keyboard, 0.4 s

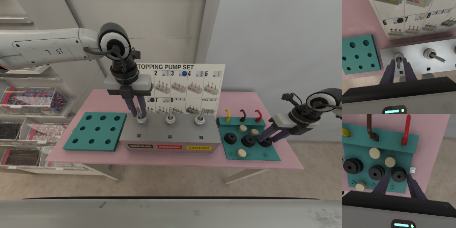R 458 499 239, 0 100 0, 100 0 -3, 56. L -127 362 286, 0 100 0, 100 0 -3, 28. Base. Head 0 52. Camera 516, 0 79 61, 100 0 0

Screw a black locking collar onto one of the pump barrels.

R> x21
